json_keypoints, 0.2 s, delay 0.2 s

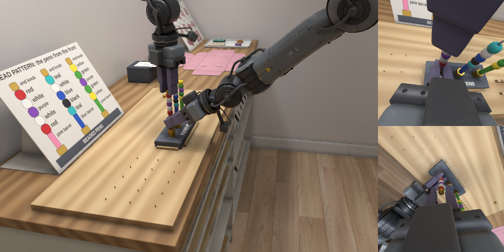R 328 45 186, 0 0 -100, 86 -51 0, 24. L 327 45 86, 84 -13 -53, -15 -99 0, 10. Base. Camera 65 935 502, 21 -88 -42, -98 -21 -4
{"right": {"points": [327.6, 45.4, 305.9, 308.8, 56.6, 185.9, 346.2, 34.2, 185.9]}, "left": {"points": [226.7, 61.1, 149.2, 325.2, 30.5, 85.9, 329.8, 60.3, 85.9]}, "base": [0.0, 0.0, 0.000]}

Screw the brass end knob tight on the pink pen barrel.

{"right": {"points": [328.0, 45.5, 306.5, 307.3, 38.6, 186.5, 348.7, 52.3, 186.6]}, "left": {"points": [226.7, 61.1, 149.2, 325.8, 35.6, 85.7, 328.9, 55.4, 85.7]}, "base": [-0.1, 0.0, 0.000]}
